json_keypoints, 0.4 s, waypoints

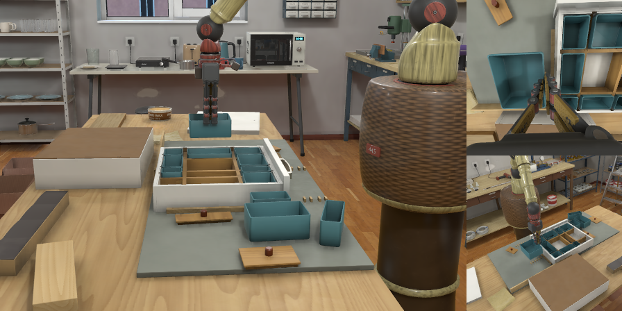R 544 -392 163, 0 -1 -100, 30 96 -1, 2. Base. Camera 1141 1201 509, -38 -89 -27, -92 39 0
{"arm": {"points": [544.0, -390.4, 282.9, 540.7, -402.5, 163.1, 547.2, -381.3, 162.8]}, "base": [0.0, 0.0, 0.000]}

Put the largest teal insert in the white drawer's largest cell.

{"arm": {"points": [596.5, -248.4, 292.8, 593.0, -260.0, 173.0, 599.2, -240.9, 172.6]}, "base": [0.1, 0.0, 0.000]}
